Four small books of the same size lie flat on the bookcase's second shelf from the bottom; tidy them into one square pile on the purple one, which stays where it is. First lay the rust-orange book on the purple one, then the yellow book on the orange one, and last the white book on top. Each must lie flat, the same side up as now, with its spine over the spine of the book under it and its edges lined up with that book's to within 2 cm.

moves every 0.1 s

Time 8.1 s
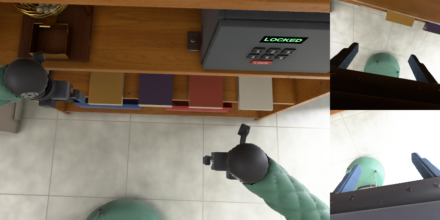C580 R545698247500600500600500497110e635669163 L422692294500600500600500496110e304654252

R499498499 L499499499
R499503503500501503500
R498510508501503509500
R497517513501505514500
R497522517502507518500
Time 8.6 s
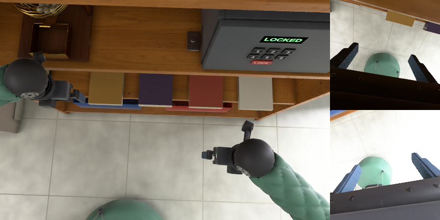C580 R544704251485599501599515492110e636667159 L421692294500600500600500497110e304654252

R497524519503508519500
R496524519504508519500
R496524519505509519500
R496524519506509518500
R497523518507510518500
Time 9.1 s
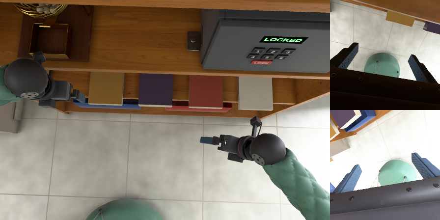C580 R543717262454588513586548480110e638663150 L421692294500600500600500496110e304654252

R497522517508510517500
R497522517508511516500
R497522517508511516500
R497522517509512516500
R497523517510513515500
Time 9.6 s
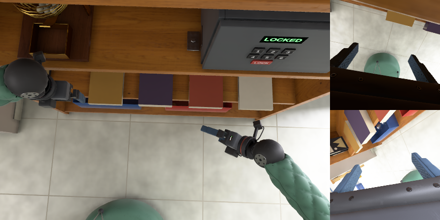C580 R542730271436568536563573474110e638663145 L421692294500600500600500496110e304654252

R498523517511514514500
R498524517512516515500
R498523517512517514500
R498524517513519514460
R500523516513520513460
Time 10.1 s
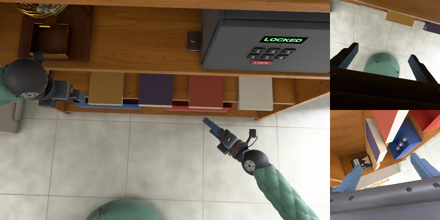C580 R541743281438540567534591477094e635680140 L421692294500600500600500496110e304654252

R500523514513521512460
R500520513512521510500e484542497
R500519511511521509500e485535503
R501516510511521508500e483537503
R500514509511522507500e477545500
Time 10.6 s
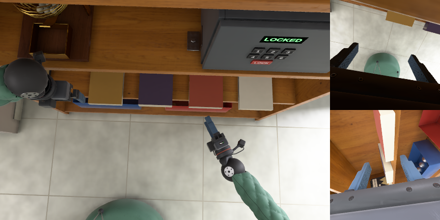C580 R542753288463514592510599489065e627701137 L421692294500600500600500496110e304654252

R500514510510524507500
R501512511509525506500
R500510514506523504500
R500506519504519503500
R500502525502513502500
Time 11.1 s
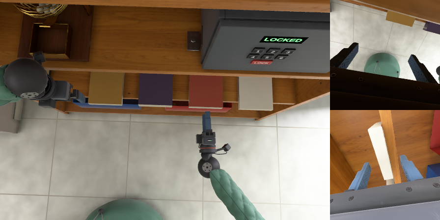C580 R543759296500501600500600499065e610726138 L421692294500600500600500497110e304654252

R500499529
R500498527
R500498520
R500498513
hold
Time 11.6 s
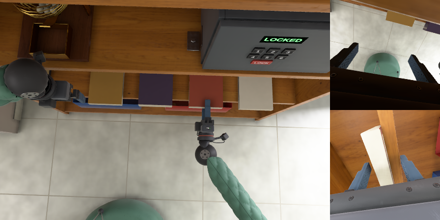C580 R543759307503500600500600500065e604733146 L421692294500600500600500496110e304654252

hold
hold
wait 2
R499497499
hold
hold
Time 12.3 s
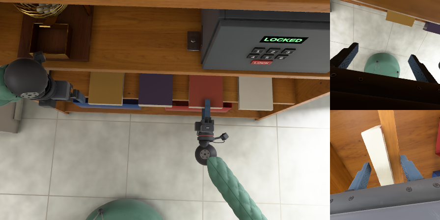C580 R543759307503501600500600499065e605733146 L421692294500600500600500496110e304654252

R499499499501500500460
R499498500501500500460
R500498500500500500460
R500498500500500500460
R500499500500500500465
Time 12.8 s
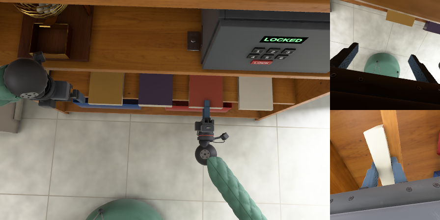C580 R543758307503500600500600500028e604733146 L421692294500600500600500496110e304654252

hold
hold
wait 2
R498494498
R495485497
R486472494500500500500
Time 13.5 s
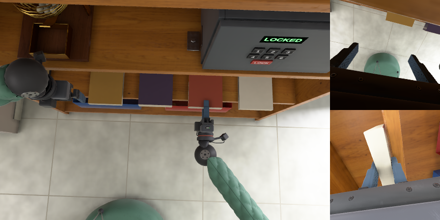C580 R542755306503502600499600498028e606732147 L422692295500600500600500497110e304654252

R475464491
R462467490
R455475492
R451486494
R448492496
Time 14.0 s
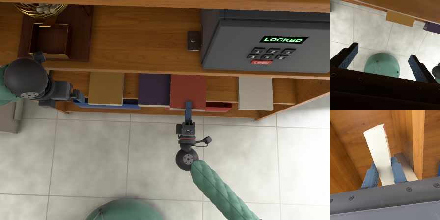C580 R520744302504502600500600498028e602735152 L421692294500600500600500496110e304654252

R449496497
R448496497
R450497497503499500500e466525516
R452498497
R464497498
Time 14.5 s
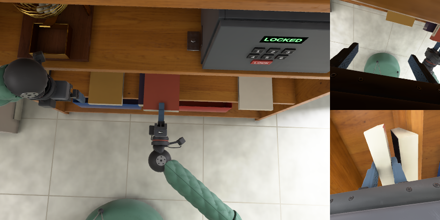C580 R494744301503501600500600499028e585749159 L421692294500600500600500496110e304654252

R475497498
R488497498
hold
hold
hold
R500504499
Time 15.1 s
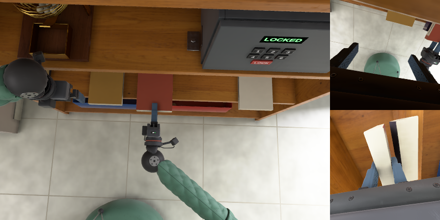C580 R490744301503501600500600499028e580752161 L421692294500600500600500497110e304654252

R500510498502501500500
R500511498
R500507499
R500504500
R500502500500500500516
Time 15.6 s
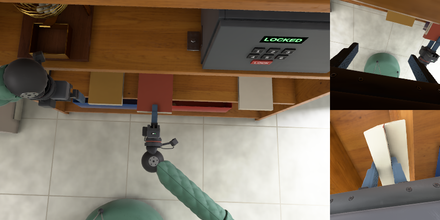C580 R490749301504499600500600501028e578753159 L421692294500600500600500496110e304654252

R500502500
hold
R500500499
hold
hold
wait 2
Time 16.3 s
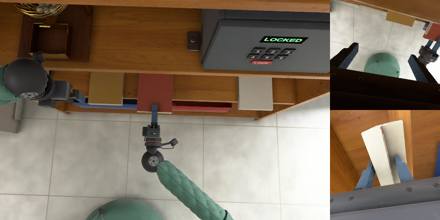C580 R490750301504500600500600500044e578753158 L421692294500600500600500496110e304654252

hold
R500499491
R500498482
R499497478
R499495480
